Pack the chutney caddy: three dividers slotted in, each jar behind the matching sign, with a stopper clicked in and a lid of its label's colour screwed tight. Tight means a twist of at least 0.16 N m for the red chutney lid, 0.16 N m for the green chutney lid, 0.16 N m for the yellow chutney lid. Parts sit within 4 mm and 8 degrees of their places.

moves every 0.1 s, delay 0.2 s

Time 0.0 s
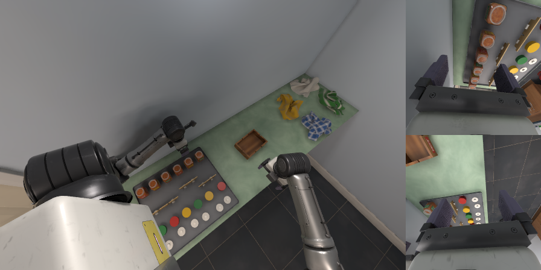C562 R574663287500600500557500418094e577622205 L471671325500600500557500418094e407652283 E556562

hold
R500500496 L500500499
R499501489 L500501497e495497503
R498502476 L501502495e492496505
R498503463 L500501495e492495505
R498504454 L500501495e493495505
R498504449 L500502495e493496505
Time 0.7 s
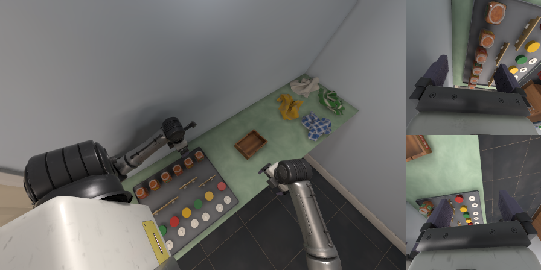C562 R573663279500600500557500418094e578623200 L471671324500600500557500418094e405651284 E556562

R497504447 L500502494e493496504
R497504447 L501503490e492496502
R496504448 L500503489e492495501
R494504450 L497503490e492495500
R494505450 L495503491e491495501
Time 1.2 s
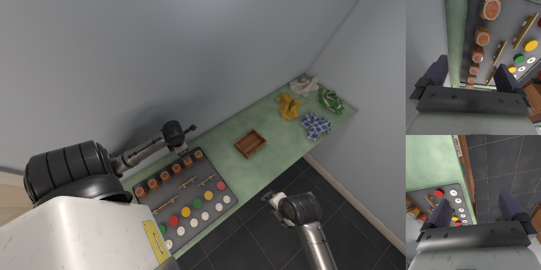C562 R572665251500600500557500418094e581626174 L472672319500600500557500418094e401649286 E556562

R492506451 L494503492e491495502
R490506451 L492503492e490493505
R489506453 L490503493e488491508
R491502517 L491497510501500501500
hold
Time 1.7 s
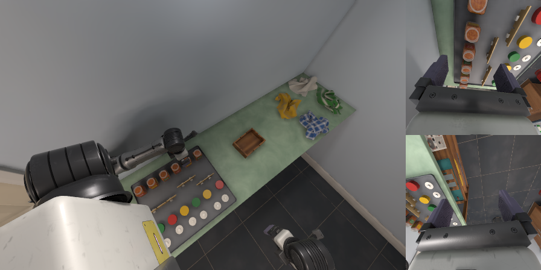C562 R571667222501600500557499418094e579622145 L474674312502600499557498418094e397647286 E556562

hold
hold
L491498509
L495498506501500500500
R494502506 Le504504493
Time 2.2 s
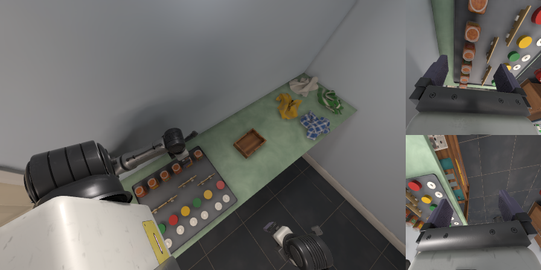C562 R571667227500600499557499418094e580623148 L474675312502600498557498418094e398648286 E556562

Le507506489
L497500501500500501500e507506489
Le504503494
L501500500
hold
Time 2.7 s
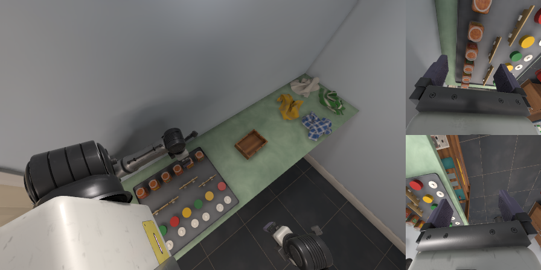C562 R571667228500600500557500418094e580623147 L474674312502600499557498418094e401650281 E556562

hold
hold
L502504494
L505513482500500501500e504505481
L510521466e508508465
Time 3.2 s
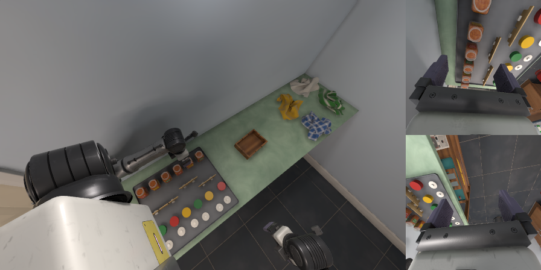C562 R570667228500600500557500418094e580623147 L473674313501600499557499418094e401650281 E556562

L514523455500500501500e510508457
L513519456e510505459
L510512469501501500500e507503470
L505505485e504501485
hold
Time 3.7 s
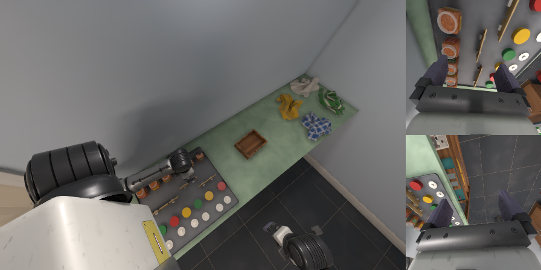C562 R570667228500600500557500418094e580623147 L479684294500600499557500418094e405653264 E556562

hold
hold
R500501493
R499502484
R498503471
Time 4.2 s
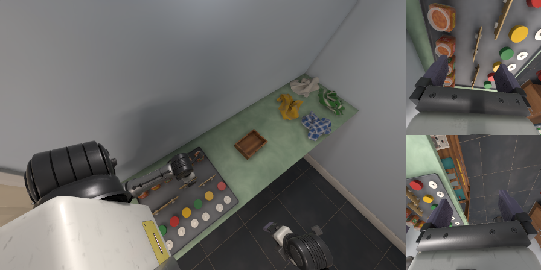C562 R570667228500600500557500418094e580623147 L480685292500600500557500418094e406653261 E556562

R498503460
R497504452
R497505449
R497505448
R497505448
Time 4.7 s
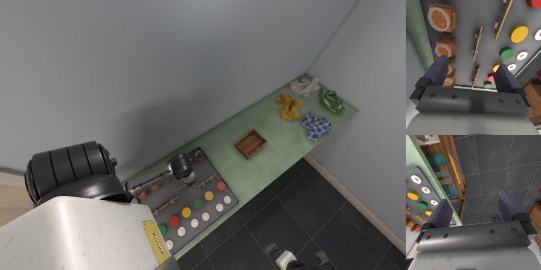C562 R569669208500600500557500418094e578617130 L480685292500600500557500418094e406653261 E556562

R497505448
R496505448
R496505448
R495505448
R491507449
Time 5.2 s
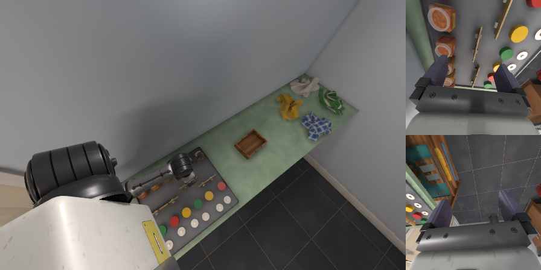C562 R567672180500600500557500418094e571597106 L480685292500600500557500418094e406653261 E556562

R486508452
R477510456 L500500500
R470512461
R465514469
R464513477
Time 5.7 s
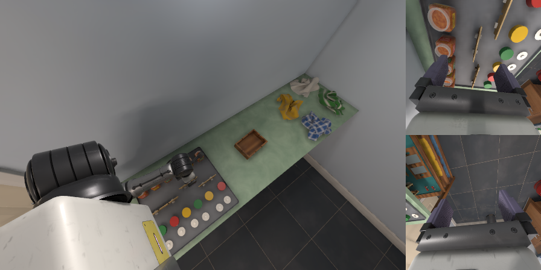C562 R558677152500600500557500418094e565573095 L480685291500600500557500418094e406653261 E556562

R472510486
R482506493
R491503497500500500500
hold
hold
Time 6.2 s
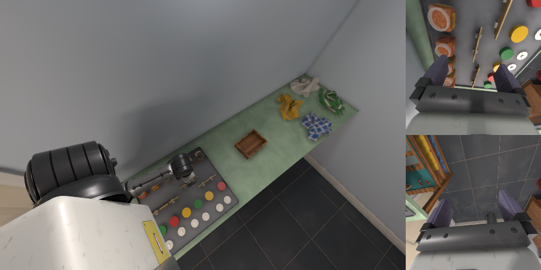C562 R545682145500600500557500418094e564574094 L480685292500600500557500418094e406653261 E556562

hold
B501500501
B502500505
B505500512
B509500518
B512500524
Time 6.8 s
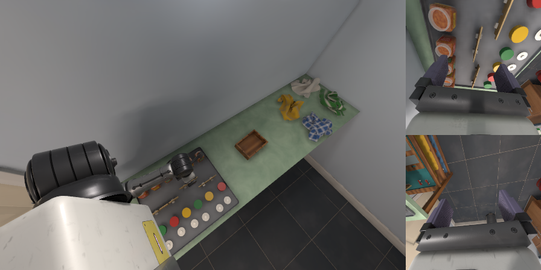C562 R546682146500600500558500418094e565574096 L479685292500600500558500418094e406653260 E556562

B515499530
B518499536
B522499541
B525497547
B528495552
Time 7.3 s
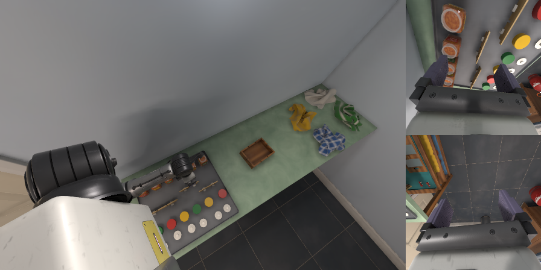C562 R546685150500600500557500418094e562577098 L480688296500600500557500418094e406657265 E556562

B532494557
B536492561
B539490565
B542487569
B544483573
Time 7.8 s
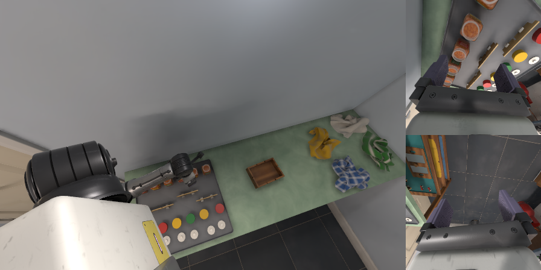C563 R545684145500600500559500419094e560576092 L477687290500600500558500419094e403655258 E556562

B546479576
B547476578
B548472581
B549467583
B548463584
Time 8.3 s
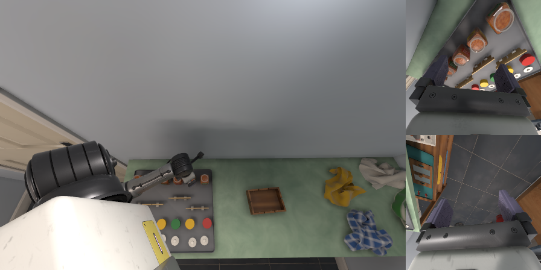C562 R544684145500600500558500419094e557576092 L477687291500600500558500419094e402656260 E556562

B546460585
B544457586
B541454585
B537452585
B533451584
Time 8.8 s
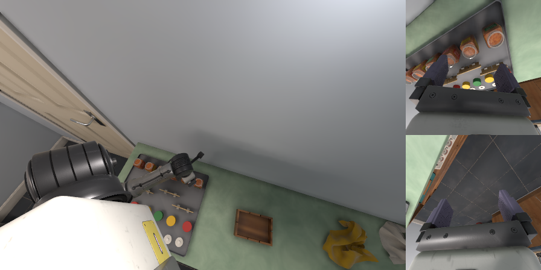C563 R547682141500600500559500419094e560574088 L479685286500600500559500419094e404654256 E556562

B529450583
B525450581
B521451579
B517453577
B513455574
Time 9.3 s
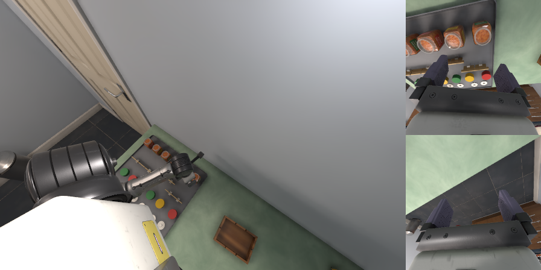C562 R552683146500600500560500420094e566575095 L482686290500600500560500420094e407654261 E556562

B509458570
B507461566
B505464562
B502468558
B500472553
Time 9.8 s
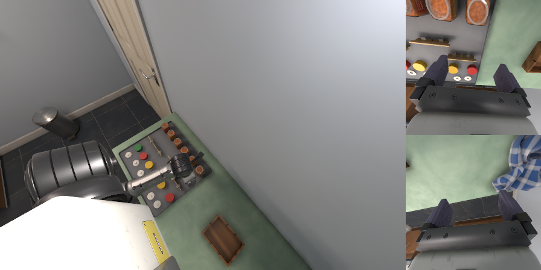C562 R550681145500600500559500419094e566573094 L481684290500600500559500419094e407653260 E556562

B499475548
B499479542
B499482537
B498485531
B498488525
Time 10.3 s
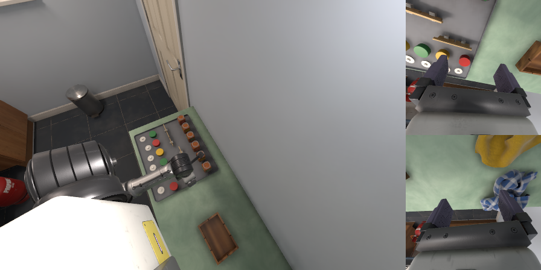C563 R546687144500600500558500418094e563579093 L480690289500600500558500418094e406659259 E556562

B498492519
B499495513
B500497507
hold
hold
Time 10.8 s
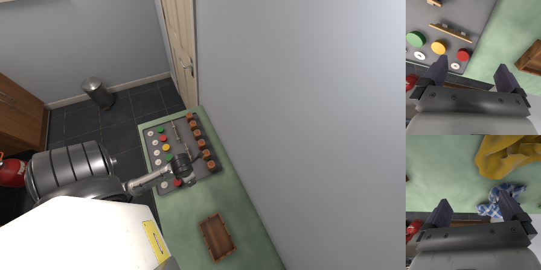C562 R541683146500600500556500417094e559575095 L477686293500600500556500417094e402654263 E556562

hold
hold
hold
hold
E492501
E468505
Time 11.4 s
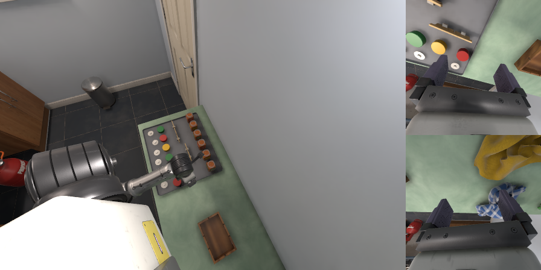C562 R541683146500600500556500417094e559575095 L477686293500600500556500417094e402654262 E556562

E435510
E403515
E385518
E384518
E402516
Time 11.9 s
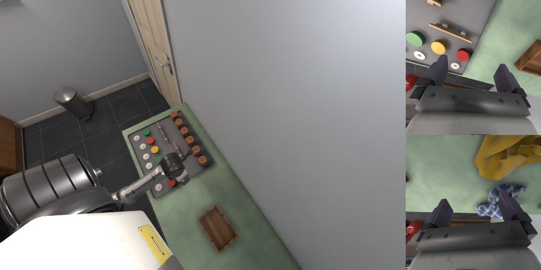C564 R559682149500600500569500427094e585574102 L473685284500600500569500427094e404653242 E539565

E435510
hold
hold
hold
hold
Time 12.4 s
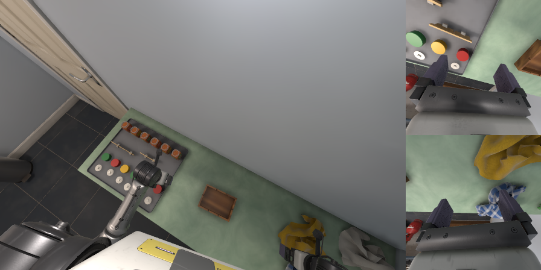C569 R593686193500600500596500471094e639578165 L451689267500600500596500471094e412657196 E516569

hold
hold
R499500495
R497500488
R494500479
R493500474
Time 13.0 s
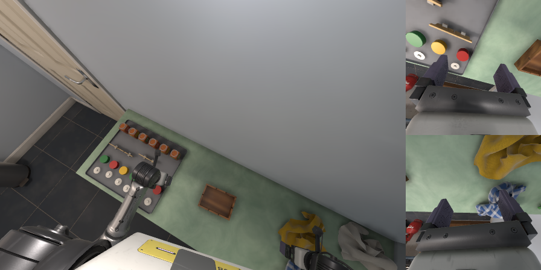C569 R594686194500600500596500474094e641578169 L450689266500600500596500474094e413657194 E515569

R494500478
R496499485
R498499492
R499500497
hold
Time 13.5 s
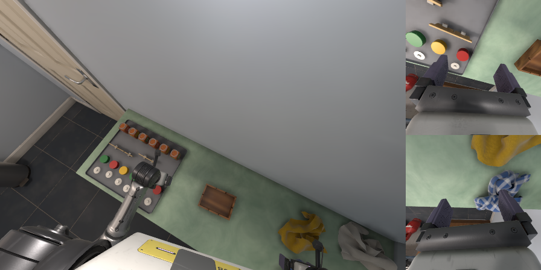C569 R591685184500600500596500474094e641576168 L450689266500600500596500474094e413657194 E515569

hold
L495501503500504500500
L488502507500509500500
L477503514500516500500
L468505520500523500500
L458507527500531500500
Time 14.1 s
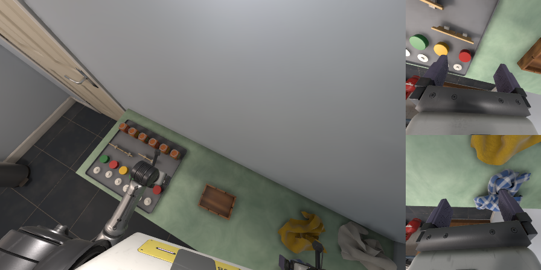C569 R591685183500600500596500474094e641576168 L447689267500600500595500468094e410657196 E515569

L450509531500537500460
L446509533500539500460
L445509533500540500460e449467531
L446509533500540500500e456466530
L447509533501540500500e461465531
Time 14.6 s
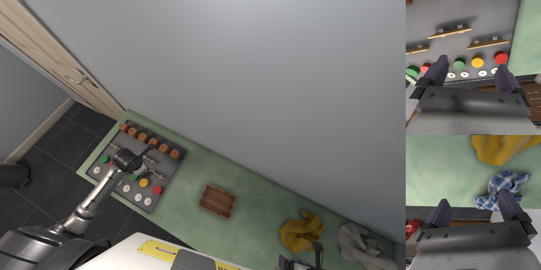C569 R591685183500600500597500474094e641576168 L424693281500600500560500420094e382646212 E515569

L446509534501540500500e467465531
L446509533500540500460e475468530
L452507530500536500460e483475527
L459507525500531500460e489482522
L471511517500523500500
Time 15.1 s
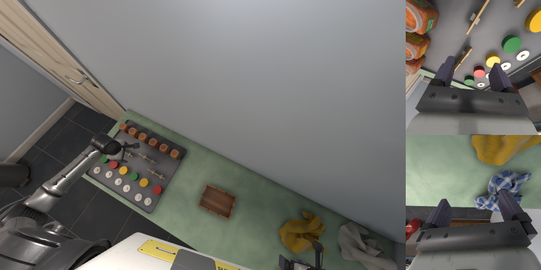C569 R591685183500600500597500474094e641576168 L395698300500600500489500401066e363628229 E515569

L482515511501514500500
L492516505500507500500
L498513501
L501508500
L501504499
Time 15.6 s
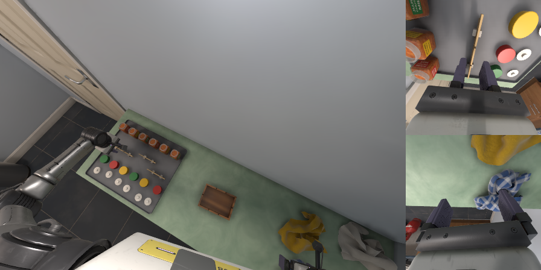C569 R591685183500600500597500474094e641576168 L381705308500600500454500411026e361625237 E515569

hold
L500501500
hold
L500500500
hold
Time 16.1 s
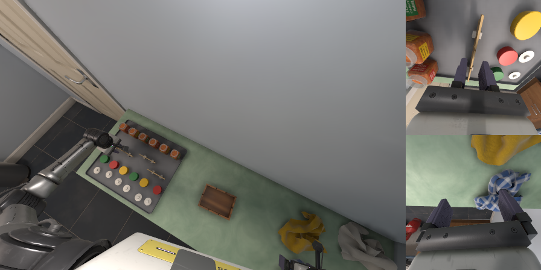C569 R591685183500600500597500474094e641576168 L381707308500600500454500411026e362626237 E515569

hold
L498507501
L496514501
L496519501501500500500
L496521501
L498520501
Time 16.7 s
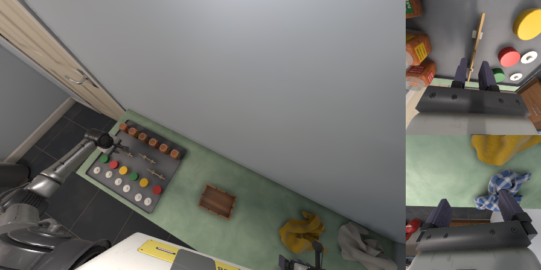C569 R591685183500600500597500474094e641576168 L380711309500600500454500411026e365629238 E515569

L500515501
L500508500
hold
hold
L500500500500501500474
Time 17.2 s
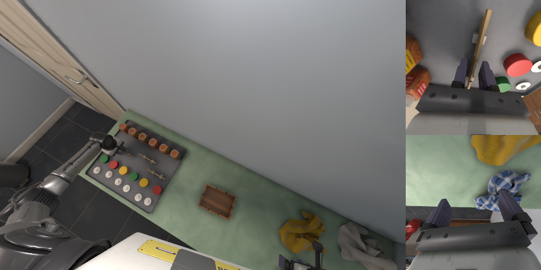C569 R591685183500600500597500474094e641576168 L379719309500600500454500411026e368632239 E515569

hold
L500500500500500500500
hold
hold
hold
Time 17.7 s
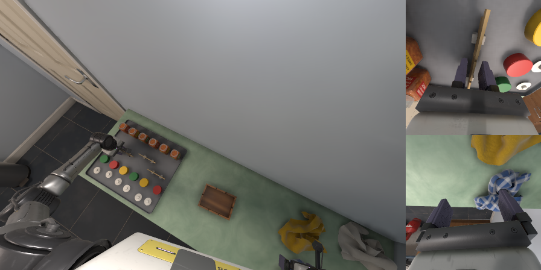C569 R591685183500600500597500474094e641576168 L379719309500600500453500412021e368632239 E515569

hold
hold
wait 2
L500492500
L500484500
L500475499
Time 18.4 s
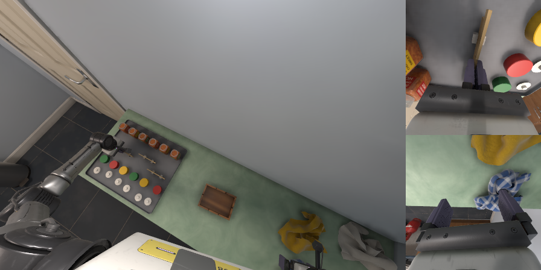C569 R591685183500600500597500474094e641576168 L379719309500600500453500412003e367631238 E515569

L504472498
L517478492e492492492
L531488485499499500500e499501489
L546495477e504508487
L555497473500499500500
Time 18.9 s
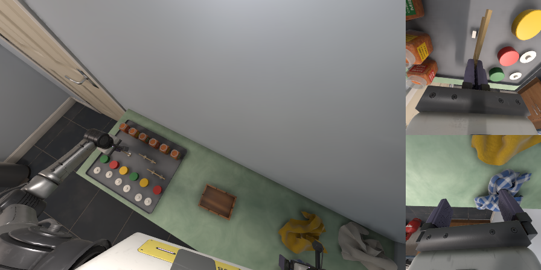C569 R590686183500600500597500474094e641576168 L382707308500600501453500412003e362626236 E515569

L559498471
L560497471500499499500
L560497471e520524488
L560497471500499500500e525527488
L560497471500498500500e529527489
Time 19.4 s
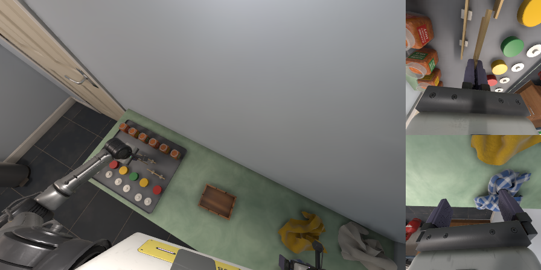C569 R591685183500600500597500474094e641576168 L414705292500600500455500411003e369635228 E515569

L560497471e531526491
L560497471e535527491
L560497471499499500500e538527491
L560497471e541525491
L559497471500499499500e543523490
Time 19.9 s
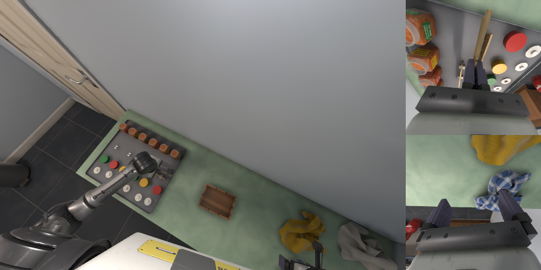C569 R591685183500600500597500474094e641577168 L443703277500600501457500410003e383647223 E515569

L559497471500499499500e545521489
L560496471500499500500e548519490
L560496471500499500500e550516490
L560497471
L559497471500499500500
